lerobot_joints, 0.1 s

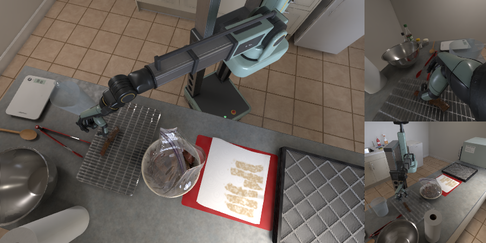R joints 86 98 159 139 -5 -42 65, 126 -877 131, 51 -49 -70, -69 -72 0, 22, tips 16 21 106, 17 72 107, 6 43 74, -10 40 66. Torso joints 568. Camera 394 -646 697, -25 15 -96, 49 87 1
{"j1.pos": 86.4, "j2.pos": 97.9, "j3.pos": 159.1, "j4.pos": 138.6, "j5.pos": -5.3, "j6.pos": -42.2, "j7.pos": 65.4, "grip.pos": 23, "thumb_x.pos": 16.5, "thumb_y.pos": 21.0, "thumb_z.pos": 106.0, "index_x.pos": 16.7, "index_y.pos": 72.3, "index_z.pos": 107.3, "middle_x.pos": 6.4, "middle_y.pos": 43.2, "middle_z.pos": 73.9, "ring_x.pos": -9.9, "ring_y.pos": 40.3, "ring_z.pos": 65.9, "t1.pos": 568.2}

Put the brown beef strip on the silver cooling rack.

{"j1.pos": 88.2, "j2.pos": 98.6, "j3.pos": 148.5, "j4.pos": 128.1, "j5.pos": 0.3, "j6.pos": -38.5, "j7.pos": 64.0, "grip.pos": 23, "thumb_x.pos": 16.4, "thumb_y.pos": 20.9, "thumb_z.pos": 106.0, "index_x.pos": 16.6, "index_y.pos": 72.8, "index_z.pos": 107.1, "middle_x.pos": 6.4, "middle_y.pos": 43.2, "middle_z.pos": 74.0, "ring_x.pos": -9.9, "ring_y.pos": 40.1, "ring_z.pos": 65.9, "t1.pos": 568.1}
